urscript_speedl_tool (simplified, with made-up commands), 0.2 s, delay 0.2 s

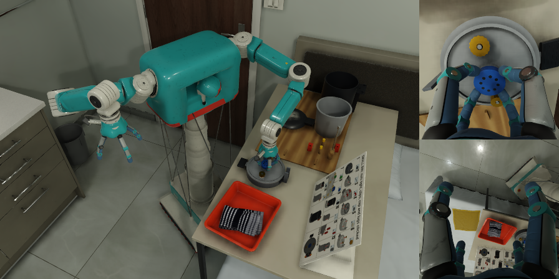R -326 789 788, 0 100 0, 81 0 59, 126, tips 0 -73 123, 72 0 123, 0 72 123, -72 0 123. L 222 1167 1034, 0 100 0, -100 0 -7, 43, tips 0 28 123, 27 0 123, 0 -28 123, -29 0 123. Base. Camera 1239, -2 70 72, 100 3 0

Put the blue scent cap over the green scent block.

right: speedl(in_tool([0.000, 0.000, 0.000, 0.00, 0.00, 0.00]), a=5)
right: rq_move(0)
right: set_thumb([0.000, 0.000, 0.000])
right: set_index([0.000, 0.000, 0.000])
right: set_middle([0.000, 0.000, 0.000])
right: set_ring([0.000, 0.000, 0.000])
left: speedl(in_tool([0.000, -0.001, 0.026, 0.00, 0.00, 0.00]), a=5)
left: rq_move(197)
left: set_thumb([0.000, 0.000, 0.000])
left: set_index([0.000, 0.000, 0.000])
left: set_middle([0.000, 0.000, 0.000])
left: set_ring([0.000, 0.000, 0.000])
set_base([0.000, 0.000, 0.00])
